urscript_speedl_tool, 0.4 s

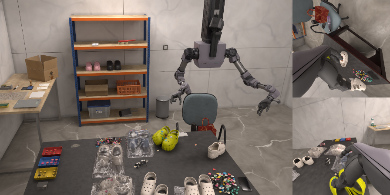R 302 1056 2365, -3 70 -71, -100 -6 -2, 49, tips 15 3 124, 24 89 125, 5 44 75, -11 40 66, -27 38 60. L 1110 1077 2233, -45 39 -80, 43 -69 -58, 74, tips 15 -2 124, 25 -91 126, 5 -91 125, -11 -40 66, -27 -38 60. Base. Camera 1478, 1 39 92, 100 -1 0

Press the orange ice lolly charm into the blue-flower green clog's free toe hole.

speedl(in_tool([-0.089, 0.007, 0.212, -0.25, -0.71, 0.50]), a=5) # right
rq_move(189) # right
set_thumb([0.001, 0.035, -0.032]) # right
set_index([-0.003, -0.034, -0.032]) # right
set_middle([0.000, 0.000, 0.000]) # right
set_ring([0.000, 0.000, 0.000]) # right
set_little([0.000, 0.000, 0.000]) # right
speedl(in_tool([0.000, 0.000, 0.000, 0.00, 0.00, 0.00]), a=5) # left
rq_move(134) # left
set_thumb([0.000, -0.026, 0.000]) # left
set_index([-0.002, 0.024, 0.000]) # left
set_middle([0.000, 0.024, 0.000]) # left
set_ring([0.000, 0.000, 0.000]) # left
set_little([0.000, 0.000, 0.000]) # left
set_base([0.000, 0.000, 0.000])
